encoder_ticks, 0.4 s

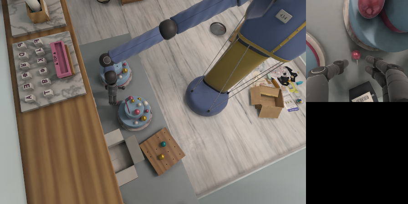R joints 49 36 -12 36 -74 -49 21, 924 -665 98, 18 7 -98, 82 54 19, 46, tips 0 -35 177, 15 33 179, -15 33 179. Torso joints 935. Base. Camera 1157 -249 1262, -31 -13 -94, -57 82 7
2600,2462,1915,2461,1207,1495,2287,46,0,-35,177,15,33,179,-15,33,179,935,0,0,2048

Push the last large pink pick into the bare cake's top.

2595,2460,1913,2464,1210,1493,2289,46,0,-35,177,15,33,178,-15,33,179,935,0,0,2049
